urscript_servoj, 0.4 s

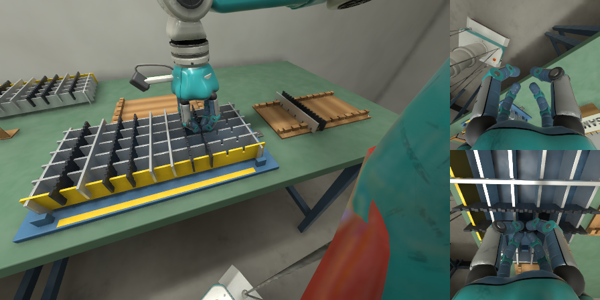R joints 54 54 -65 116 -109 87 -40, 379 -219 62, -2 0 -100, 35 -94 -1, 9, tips 0 -11 122, 12 0 122, 0 11 122, -11 0 122. L joints 106 84 -121 119 -80 60 119, 381 370 165, 0 0 -100, 30 95 0, 27, tips 0 21 123, 20 0 123, 0 -20 123, -20 0 123. Torso joints 531. Base. Head -44 44. Camera 135 -57 268, 52 -50 -69, -70 -72 0
servoj([0.9389, 0.9374, -1.1357, 2.0205, -1.9030, 1.5148, -0.7000]) # right
rq_move(236) # right
set_thumb([0.000, -0.011, 0.122]) # right
set_index([0.012, 0.000, 0.122]) # right
set_middle([0.000, 0.011, 0.122]) # right
set_ring([-0.011, 0.000, 0.122]) # right
servoj([1.8553, 1.4675, -2.1108, 2.0829, -1.4014, 1.0449, 2.0760]) # left
rq_move(200) # left
set_thumb([0.000, 0.021, 0.123]) # left
set_index([0.020, 0.000, 0.123]) # left
set_middle([0.000, -0.020, 0.123]) # left
set_ring([-0.020, 0.000, 0.123]) # left
set_torso([0.531])
set_base([0.000, 0.000, 0.0000])
set_head([-0.7693, 0.7675])

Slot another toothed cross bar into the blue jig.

servoj([0.9454, 0.9402, -1.1311, 2.0276, -1.8949, 1.5216, -0.6955]) # right
rq_move(202) # right
set_thumb([0.000, -0.021, 0.123]) # right
set_index([0.019, 0.000, 0.123]) # right
set_middle([0.000, 0.018, 0.123]) # right
set_ring([-0.018, 0.000, 0.123]) # right
servoj([1.8555, 1.4683, -2.1110, 2.0834, -1.4017, 1.0449, 2.0758]) # left
rq_move(199) # left
set_middle([0.000, -0.020, 0.124]) # left
set_base([0.000, 0.000, 0.0002])
